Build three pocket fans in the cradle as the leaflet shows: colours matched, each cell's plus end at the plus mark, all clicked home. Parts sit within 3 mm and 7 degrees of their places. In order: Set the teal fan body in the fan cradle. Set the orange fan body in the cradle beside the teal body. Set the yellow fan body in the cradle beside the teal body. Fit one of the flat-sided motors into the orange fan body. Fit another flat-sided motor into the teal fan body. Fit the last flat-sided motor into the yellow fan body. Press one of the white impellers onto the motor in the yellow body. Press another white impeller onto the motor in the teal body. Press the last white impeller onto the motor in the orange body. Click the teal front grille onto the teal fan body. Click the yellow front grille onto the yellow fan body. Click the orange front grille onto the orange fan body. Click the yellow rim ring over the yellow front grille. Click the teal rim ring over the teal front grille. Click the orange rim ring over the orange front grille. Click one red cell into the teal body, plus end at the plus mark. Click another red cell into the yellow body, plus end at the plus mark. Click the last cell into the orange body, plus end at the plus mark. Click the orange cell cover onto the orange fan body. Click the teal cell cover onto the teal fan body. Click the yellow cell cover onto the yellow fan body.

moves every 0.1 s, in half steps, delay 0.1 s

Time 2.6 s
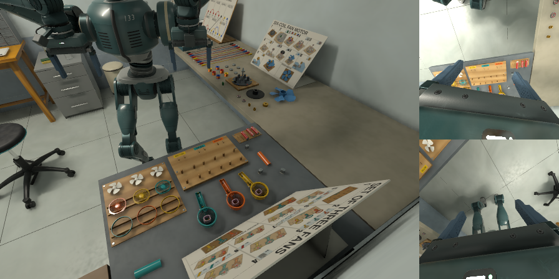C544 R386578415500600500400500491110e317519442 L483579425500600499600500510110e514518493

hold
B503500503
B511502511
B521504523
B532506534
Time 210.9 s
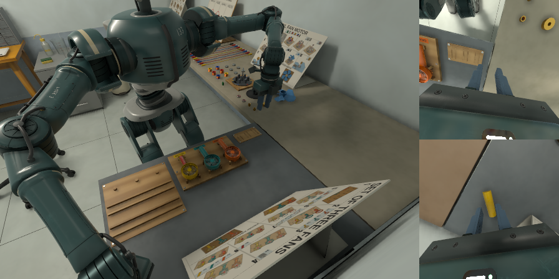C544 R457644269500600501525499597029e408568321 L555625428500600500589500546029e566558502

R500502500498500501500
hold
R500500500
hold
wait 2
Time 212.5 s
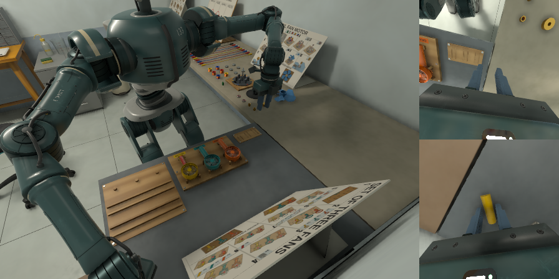C544 R458651270500600500523500597029e409571321 L555625428500600500589500546029e566558502

hold
R500500500500500500471
hold
hold
hold
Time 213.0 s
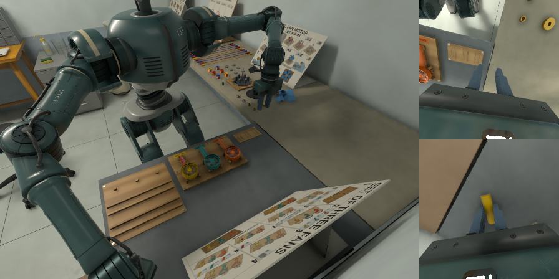C544 R458651270500600500523500597019e409571321 L555625428500600500589500546029e566558502

R500488500
R500464500
R503446516500506500500e478462497
R508442548502516499500
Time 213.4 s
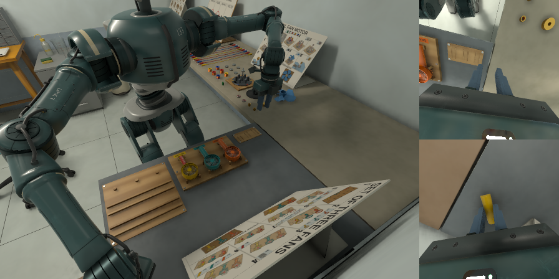C544 R458644271500600500525500597019e407567321 L555625428500600501589500546029e566558502

R511452577502524499500
R513468595502526499500
R514480605502526499500
R515486609502526499500
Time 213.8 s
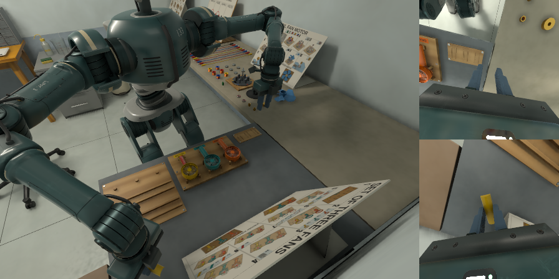C544 R460637288500600500540500592019e398561322 L555625428500600500589500546029e566558502

R516490611503526501500
R514490611503526501500
R513490609502526499500e494486502
R515490609502526499500
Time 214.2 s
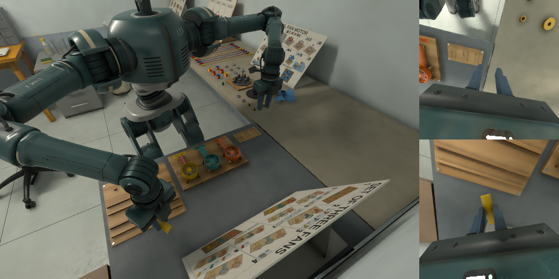C544 R463634312500600500558500582019e392559322 L555625428500600501589500546029e566558502

R518490610502524499500
R515490609502526499500
R515488609503526501500
R515488609503526501500
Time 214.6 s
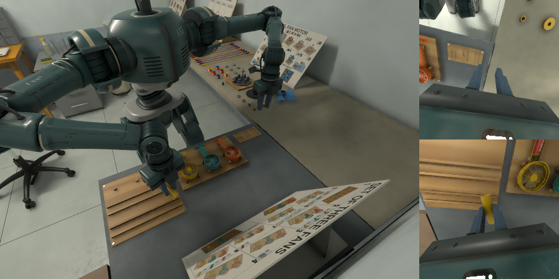C544 R467631338500600500574500568019e397556322 L555625428500600501589500546029e566558502

R515490609502526499500e551490496 L500500500
R513492609502526499500e567488499
R513496609503526501500
R514502607503526501500
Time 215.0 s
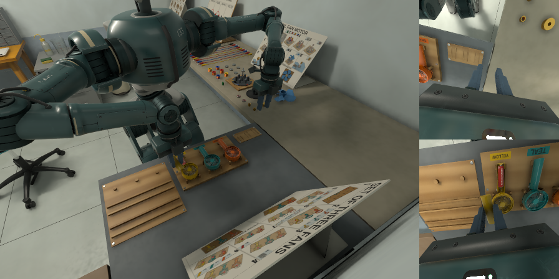C544 R469630359500600500584500554019e406555321 L555625428500600500589500546029e566558502

R510522581502520499500
R504550539502510499500
R501558510
R500542500
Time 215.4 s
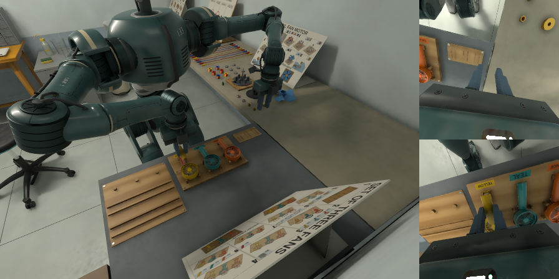C544 R471638373500600500590500544019e421561322 L555625428500600501589500546029e566558502

R500524500
R500512500
R499506498
hold
